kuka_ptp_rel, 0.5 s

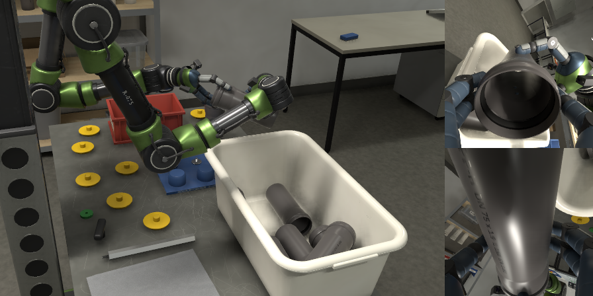R joints -2 17 98 73 -82 150, 550 -7 377, -19 70 -69, -58 -65 -49, 67, tips 0 -42 145, 12 42 147, -12 42 147. L joints -11 -22 125 97 -38 62, 496 28 397, 82 -47 -34, -1 -60 80, 76, tips 0 46 145, 12 -47 147, -12 -47 147. Torso joints 715. Base. Camera -37 -1298 1038, 32 80 -50, 93 -35 4

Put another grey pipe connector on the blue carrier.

R: PTP_REL {A1 3.12, A2 2.31, A3 0.87, A4 1.14, A5 -3.59, A6 2.24}
R: GRIP(88.5)
R: SET_thumb({thumb_x 0.0, thumb_y -43.0, thumb_z 6.0})
R: SET_index({index_x 0.0, index_y 38.7, index_z 3.9})
R: SET_middle({middle_x 0.0, middle_y 37.5, middle_z 3.7})
L: PTP_REL {A1 1.62, A2 -0.16, A3 0.50, A4 -1.47, A5 -1.17, A6 2.30}
L: GRIP(60.6)
L: SET_thumb({thumb_x 0.0, thumb_y -2.0, thumb_z -0.4})
L: SET_index({index_x 0.0, index_y 3.0, index_z 0.0})
L: SET_middle({middle_x 0.0, middle_y 3.0, middle_z 0.0})
